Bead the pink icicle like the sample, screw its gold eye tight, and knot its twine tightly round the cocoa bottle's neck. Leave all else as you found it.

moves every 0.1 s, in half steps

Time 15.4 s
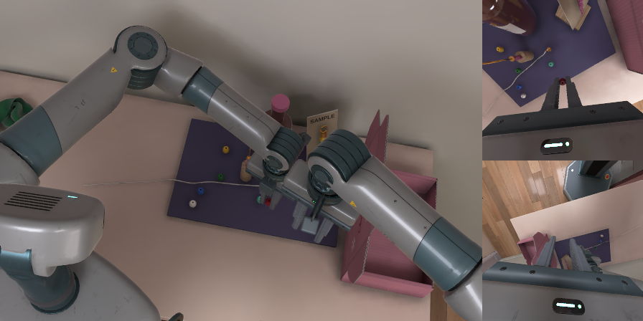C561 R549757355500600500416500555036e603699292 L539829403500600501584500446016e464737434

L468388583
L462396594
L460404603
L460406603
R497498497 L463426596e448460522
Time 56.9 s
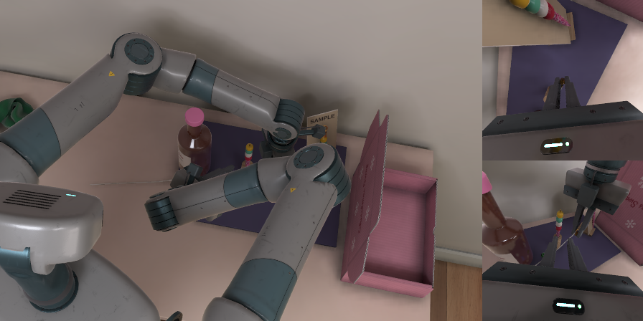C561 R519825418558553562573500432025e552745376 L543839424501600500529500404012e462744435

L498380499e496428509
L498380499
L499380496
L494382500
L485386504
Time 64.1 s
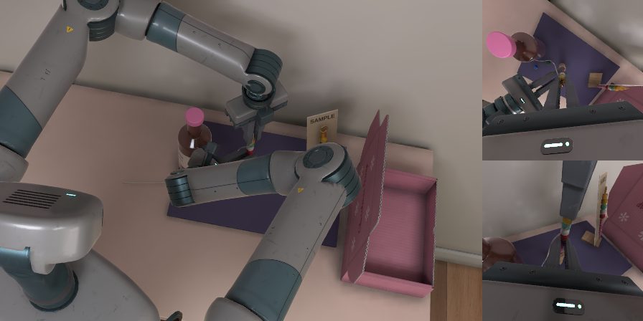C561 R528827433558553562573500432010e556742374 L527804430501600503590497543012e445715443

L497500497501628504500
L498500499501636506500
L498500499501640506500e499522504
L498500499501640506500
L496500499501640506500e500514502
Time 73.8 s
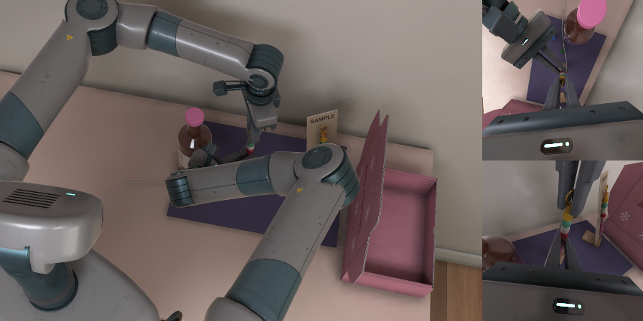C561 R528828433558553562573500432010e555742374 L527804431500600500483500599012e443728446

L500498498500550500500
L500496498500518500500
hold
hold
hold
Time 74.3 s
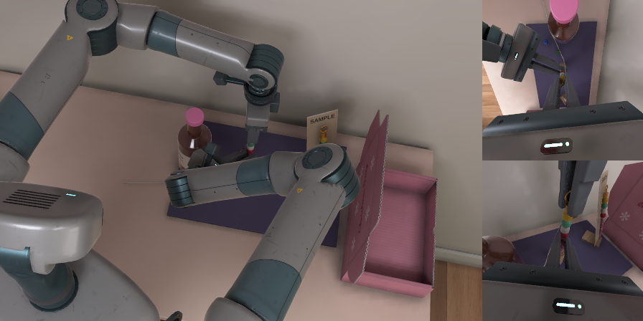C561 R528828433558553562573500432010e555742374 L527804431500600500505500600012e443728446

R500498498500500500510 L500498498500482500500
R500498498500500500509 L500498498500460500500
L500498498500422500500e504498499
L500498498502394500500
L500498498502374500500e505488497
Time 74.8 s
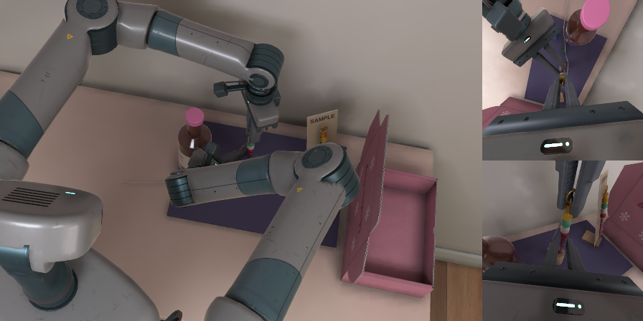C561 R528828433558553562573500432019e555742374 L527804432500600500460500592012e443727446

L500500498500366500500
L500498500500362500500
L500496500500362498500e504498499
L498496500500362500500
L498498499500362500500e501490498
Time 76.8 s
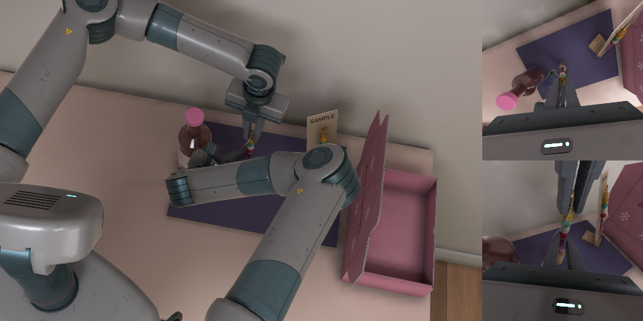C561 R528828433558553562573500432019e555742374 L526804431501600500596499473012e444718444

L501498498500362500500e509486494
L501498498500362500500
L501498498500362498500
L499498496500362498500e507484494
L500498498500368498500
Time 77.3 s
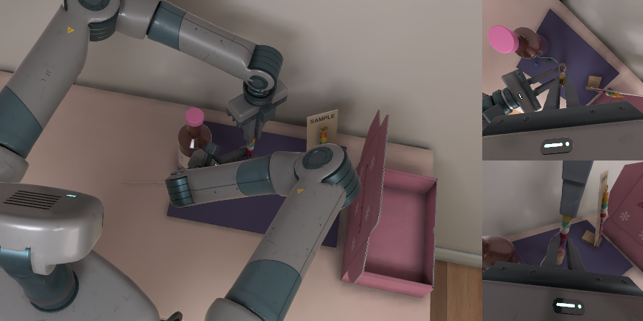C561 R528828433558553562573500432019e555742374 L527804431500600500574499567012e445714443

L501496498500406500500
L500498498500450500500
hold
hold
hold
hold
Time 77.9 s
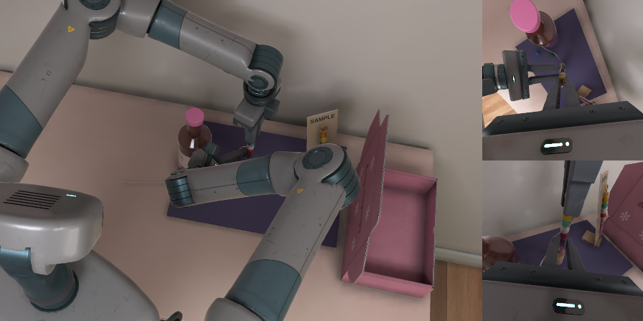C561 R528828433558553562573500432019e555742374 L527804431500600500550499587012e445712443

R500498498500500500481 L499498496500518500500
L499498496500540500500
L499498496500576500500
L498498499500606500500e501518504
L498498499500626502500
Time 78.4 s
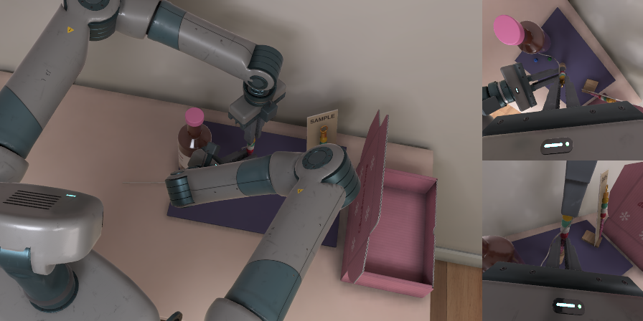C561 R528828433558553562573500432011e555742374 L527804431501600500571499570012e445714443

L498498499500634502500
L497498497500636502500e501522504
L498498499500638502500
L498498499500638502500
L498498499500638502500e500516502
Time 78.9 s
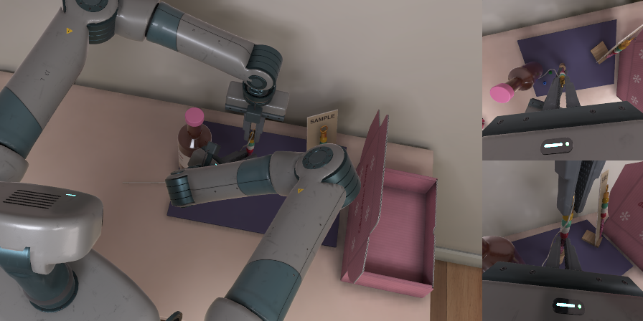C561 R528828433557553562573500432011e556742374 L527804431501600500595499470012e444718444

L498498499500638502500
L498498500501638504500
L498498500501638504500e504516499
L498498500501638504500
L498498500500638502500
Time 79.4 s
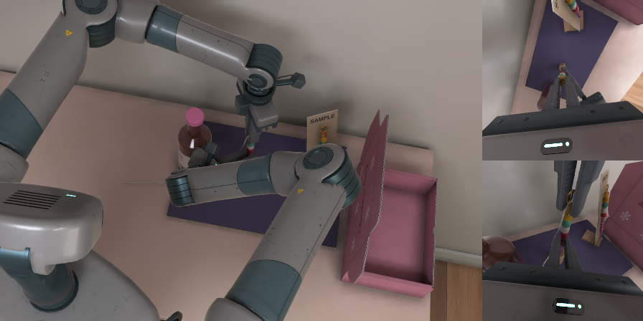C561 R528828433557554562573500432011e556742374 L527804432501600500526500403012e443721445

L498496500502638501500e502516501
L498498500502638501500
L500498500502640501500e504508499
R499500496502500500500 L500500500500640502500
L500498500500638502500
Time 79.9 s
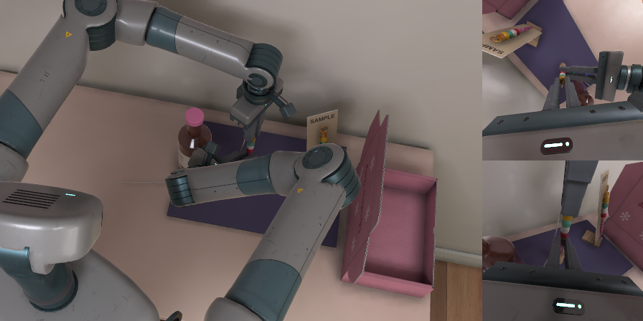C561 R528828433557554562573500432011e556742374 L527804432500600500431500427012e443724445

L501498498502638501500e506510499
L501496498502638501500
L500496498502638501500e506508499
L500498498500638502500
L500498498500638502500e501506498
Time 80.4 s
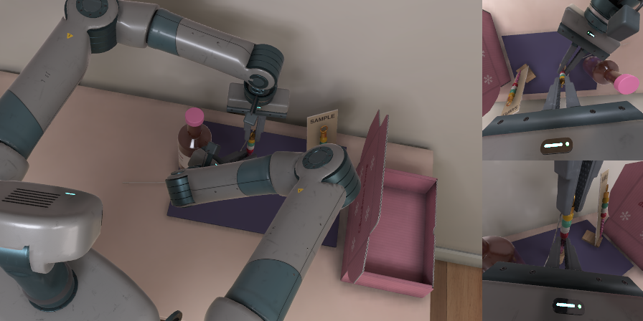C561 R528828433557553562573500432011e555742374 L527804432500600500402500519012e443726445

L500498498500638502500
L501496498500638502500
L501494498500640502500e504508499
L499496496500640502500
L497498497500632500500e502500500
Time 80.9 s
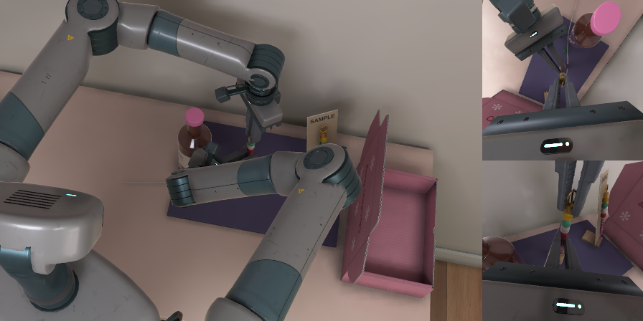C561 R528828433557553562573500432011e556742374 L527804432500600500465500594012e444727445

L497500497500594502500
hold
hold
hold
hold
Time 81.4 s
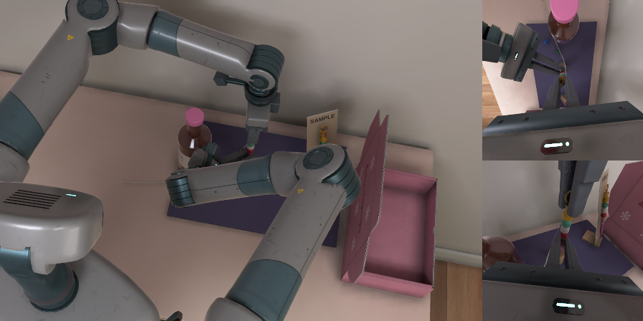C561 R528828433557553562573500432011e556742374 L527804431500600500505500600012e444727445

hold
R500498498500500498510 L500496498500482500500
R501498498500500498508 L500498498500460500500
L500498498500424500500
R500498498502500500500 L500498498500394500500
L500498498500374500500e504500499
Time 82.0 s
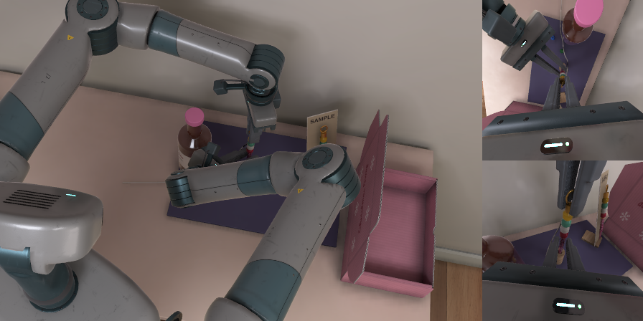C561 R528828433558553562573500432019e556742374 L527804432500600500469500595012e444727445

L498498500502366500500
L498498499502364500500e501490498
L498500499501362498500
L500496498500362498500
L500494500500362498500e502494500
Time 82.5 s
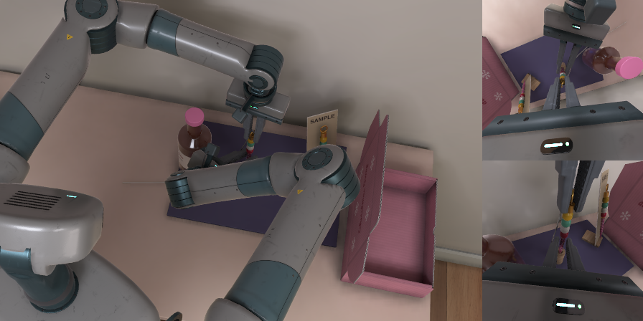C561 R528828433557553563574500432019e556743374 L527804432500600501403500526012e443726445

L498496499500362500500
L498498499500362500500e503488497
L497500497500362500500
L498498499500362500500
L499498496500362500500e503492497
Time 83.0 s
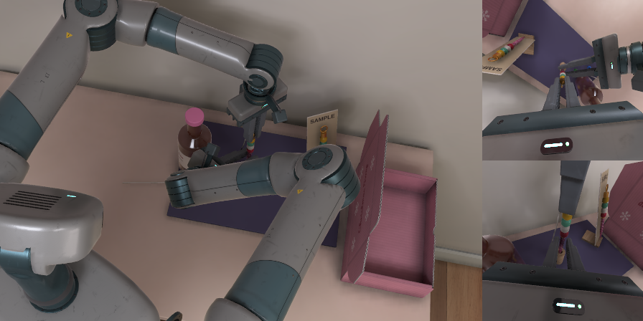C561 R528828433558553563574500432019e556743374 L527804432500600500426501432012e443724445

L497498497500362500500
L499498496500362498500
L499498496500360498500e502494500
L499498496500360498500
L499498496500362500500e505490497
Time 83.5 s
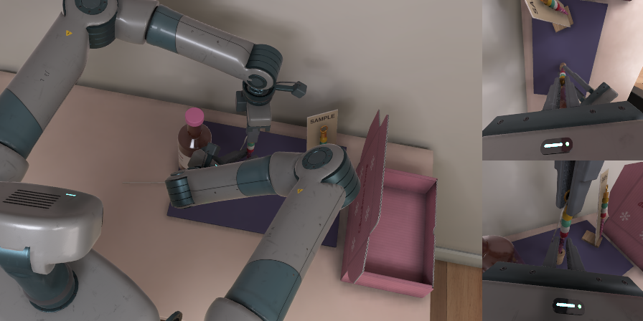C561 R528828433558553562573500432019e555742374 L526804432501600501519500402012e443721445

L499498496498362500500
L499498496498362500500e507484494
L499496496500362498500
L499496496500362500500
L501496496500362498500
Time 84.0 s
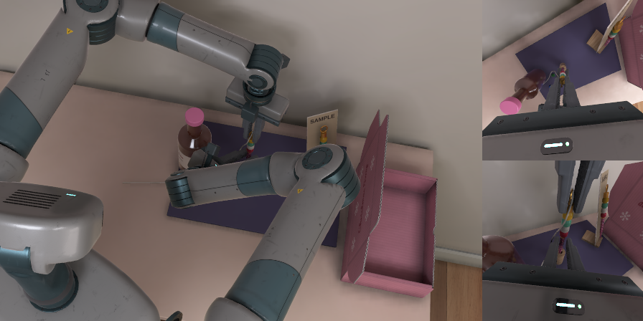C561 R528828433558553562573500432019e555743374 L526804432500600500593500463012e444718444

L501498496500362500500e507488494
L501500498500362500500
L501498498500362500500
L501498498500362498500e507484494
L500498498500368498500
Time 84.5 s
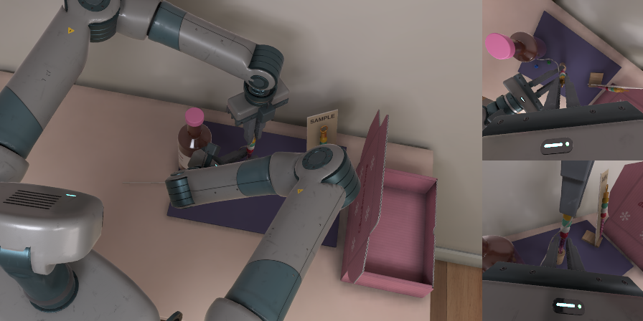C561 R528828433558553562573500432019e555743374 L527804431500600500586500551012e445715443

L500498498500406500500
L500496498500450500500
L500498498500482500500
hold
hold
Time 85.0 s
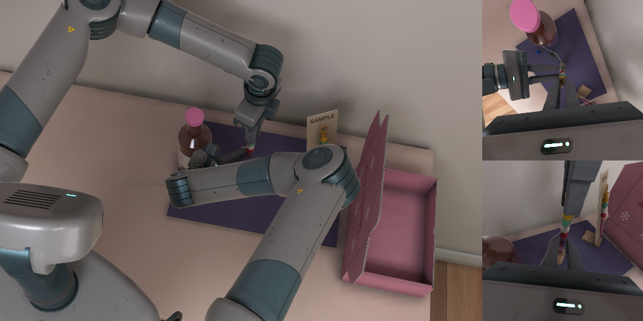C561 R528828433558553562573500432019e555743374 L527804431500600500549500587012e445713443

hold
R500496498500500500482 L500496498500518500500
L499496496500540500500
L498498499502576500500
L497498497502606500500e501518504
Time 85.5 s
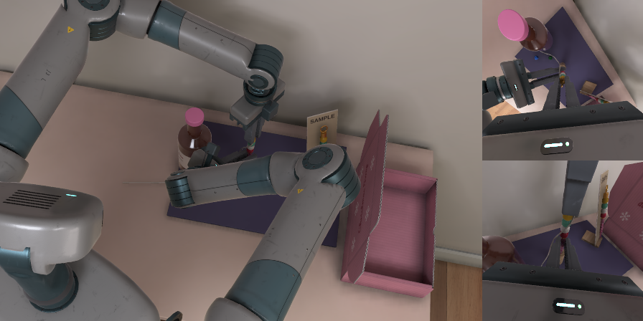C561 R528828433558553562573500432010e555742374 L527804431501600500571499570012e445714443

L497500497500628500500
L498498499500636502500e500516502
L498500499500638502500
L498498499500638502500
L498498499500638502500e500518502
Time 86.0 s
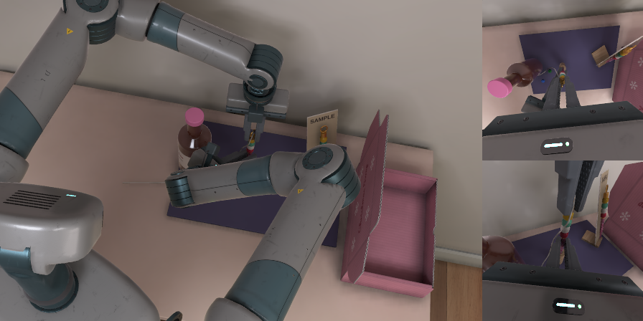C561 R528828433557553562573500432010e556743374 L527804431501600500598499479012e444718444

L496498499502638501500
L496498499502638501500
L498498499502638501500e502516501
L498500500500638502500
L498500500500638502500
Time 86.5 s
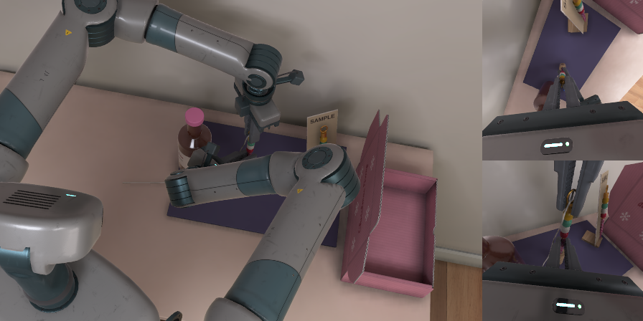C561 R528828433558553562573500432010e555742374 L526804432501600500535500406012e443720445

L498500500500640502500e504518501
L498498500502640501500
L500498500502640501500
L500498500502638501500e506512499
L500500500502638500500
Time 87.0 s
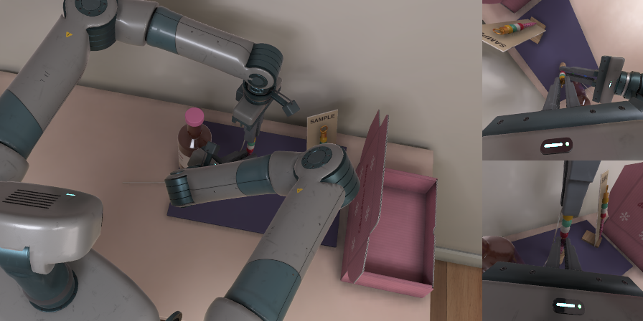C561 R528828433558553562573500432010e555742374 L527804432500600500439500420012e443724445

L502498500502640500500e504508499
R499498496 L501498498500640500500
L501498498502640501500
L501498498502640500500e504508499
L500498498502640500500
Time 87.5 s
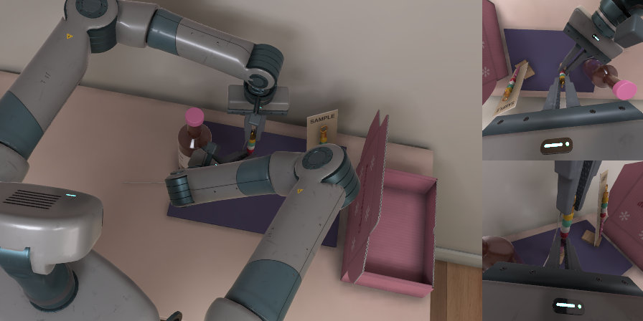C561 R528828433558553562573500432010e555743374 L527804432500600500400500509012e443725445

L500498498500640500500
L500498498500640502500e506512499
L500498498500640502500
L499498496502640500500e502504500
L499498496502640500500
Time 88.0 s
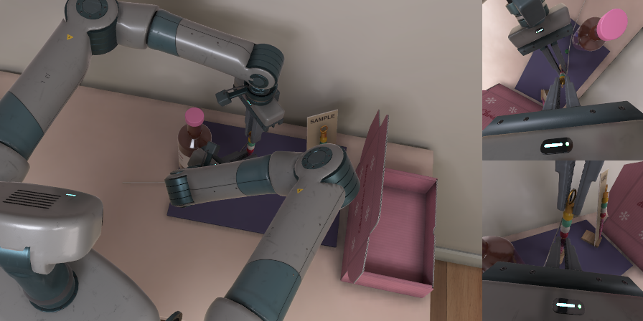C561 R528828433558553562573500431010e555743374 L527804432500600500446500584012e443727446

L499498496502634500500
L499498496500596502500
L500498498500554502500
hold
hold
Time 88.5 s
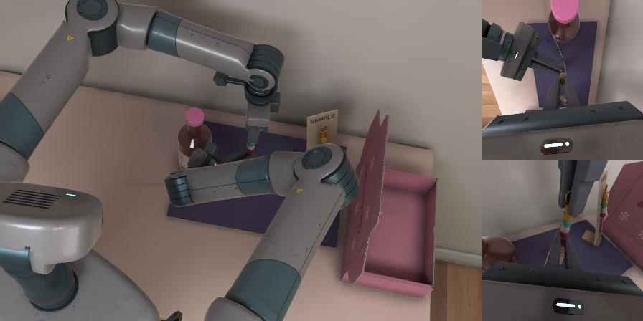C561 R528828433558553562573500431010e555743374 L527804432500600500504500600012e443728446

hold
hold
R500498498500498500510 L498498499500484500500
R500498498500498500509 L498498499500462500500
L500498498500424500500e503494497
L500498498500394500500
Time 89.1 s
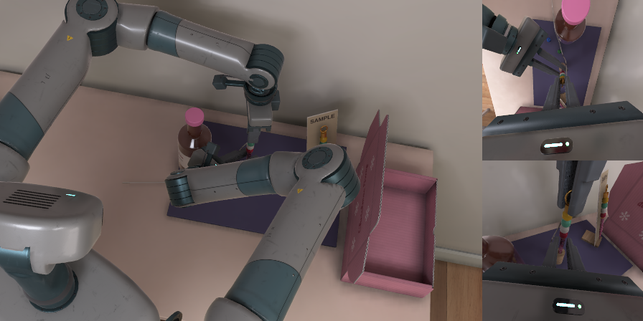C561 R528828433558553562573500432019e555743374 L527804432500600500492500600012e443728446

L500498498500372500500
L500496498500364500500
L500496500502362500500e504496499
L500498498502362500500
L498498499500362500500e504492499
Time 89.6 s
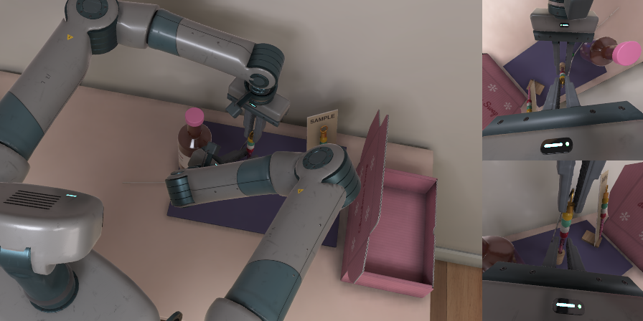C561 R528828433558553562573500432019e556742374 L527804432500600500410500545012e444726445

L497500497500362498500
L498498499500362498500e501490498
L498498499500362500500
L498498499500362500500
L499496496500362500500e503490497
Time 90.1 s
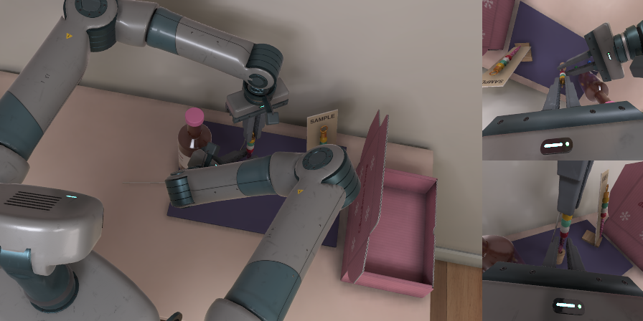C561 R528828433558553562573500432019e556743374 L527804432500600500415500448012e443724445

L499498496500362500500
L497498497500362500500
L497498497500362500500
L497498497500362500500e504494499
L499498496500362500500
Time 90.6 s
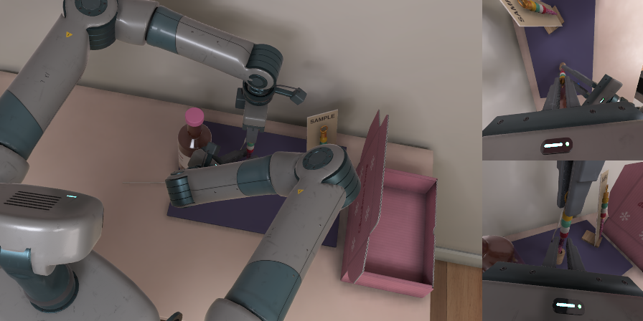C561 R528828433558553562573500432019e556743374 L526804432500600500498500400012e443722445

L499498496500362500500e505486497
L499500496500362500500
L500498498500362498500
L499496496500362500500e505486495
L499496496500362500500
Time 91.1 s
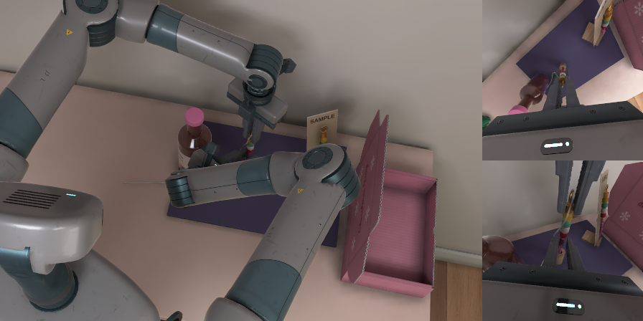C561 R528828433558553562573500432019e555742374 L526804432500600500584500445012e444720445

L501496496500362500500
L501498496500360500500e509490496
L501498498500360500500
L501498498500362498500e507482494
L501498498500362498500
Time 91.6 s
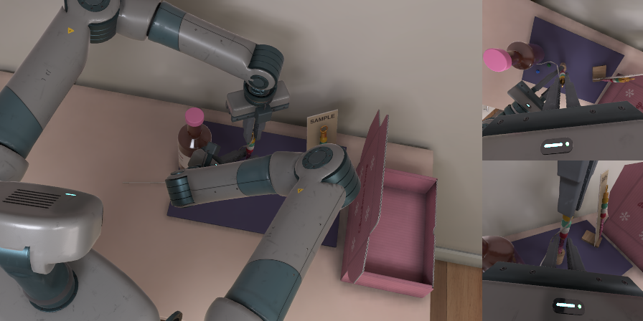C561 R528828433558553562573500432019e555742374 L527804431500600500594500533012e445716444

L501498498500370498500
L500498498500406500500
hold
hold
hold
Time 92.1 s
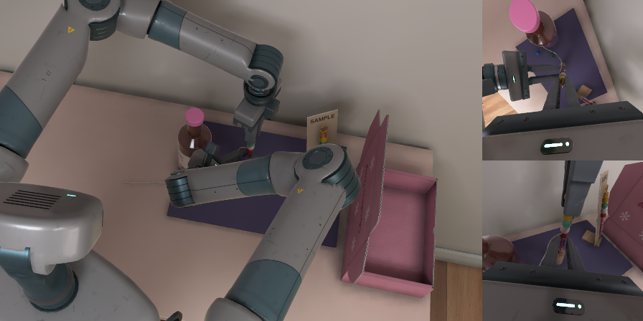C561 R528828433558553562573500432019e556742374 L527804431500600500550500587012e445714443

L500498498500498500500
hold
hold
hold
R500498498502500500481 L500498498502518500500
L499498496502540500500
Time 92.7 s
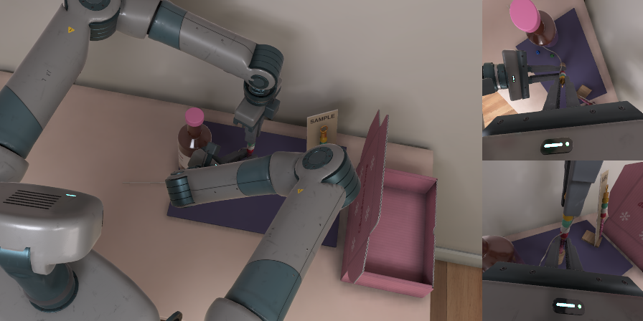C561 R528828433558553562573500432010e555743374 L527804431500600500550500586012e445714443

L497498497500576500500e500510502
L498496499500606500500
L498496499500626502500
L498498499500632500500
L498498499500636502500e499522504
